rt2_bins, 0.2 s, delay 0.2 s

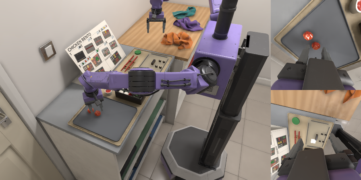R 464 -259 217, 0 0 -100, -93 -37 0, 94. L 550 396 54, 0 0 -100, -73 -68 0, 44. Base. Camera 34 916 850, 34 -64 -69, -90 -43 -4

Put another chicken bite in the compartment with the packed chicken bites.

0 128 128 128 128 128 128 0 128 128 124 128 128 128 136 128 128 128
